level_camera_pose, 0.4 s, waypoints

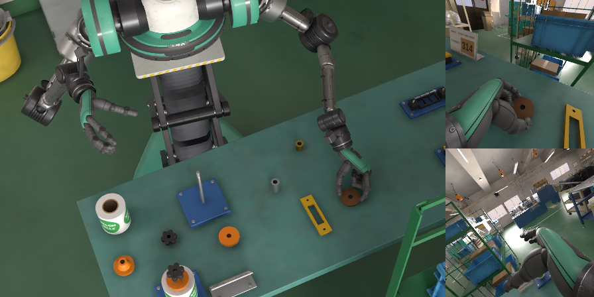R -335 1385 1025, 88 27 -39, -34 -21 -92, 96, tips 15 -12 123, 21 106 124, 4 106 125, -13 107 122, -28 104 102. L 250 1799 1061, -23 75 -62, -94 0 35, 32, tips 16 -15 124, 15 -80 125, 6 -44 72, -10 -40 64, -21 -39 58. Base. Camera 1813, -5 82 57, 100 7 0
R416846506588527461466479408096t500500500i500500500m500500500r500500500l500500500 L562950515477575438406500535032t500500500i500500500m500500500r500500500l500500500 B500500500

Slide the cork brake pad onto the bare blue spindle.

L558939515474575439408500539017t499493500i500507500m500500497r500500497l500500496
